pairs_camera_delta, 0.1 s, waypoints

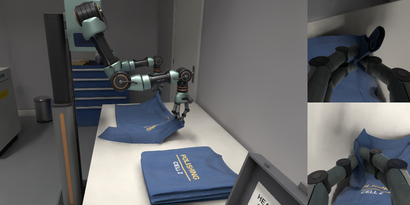R 147 83 1193, -1 95 31, -85 15 -50, 0, tips 0 -8 146, 12 6 148, -12 12 146. L 22 -90 1720, -2 95 31, 99 5 -10, 0, tips 0 8 145, 12 -5 147, -12 -5 146. Base. Camera 559, 2 -95 -31

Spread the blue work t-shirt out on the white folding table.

R: position x=+0 y=+0 z=+0 rotation rx=+0.0 ry=+0.0 rz=+0.1 thumb thumb_x=+0 thumb_y=+29 thumb_z=-18 index index_x=+0 index_y=-27 index_z=-15 middle middle_x=+0 middle_y=-19 middle_z=-9 | L: position x=+0 y=+0 z=+0 rotation rx=+0.1 ry=+0.0 rz=-0.2 thumb thumb_x=+0 thumb_y=-28 thumb_z=-18 index index_x=+0 index_y=+23 index_z=-13 middle middle_x=+0 middle_y=+21 middle_z=-12 | base forward=+0 left=+0 turn_left=+0.0
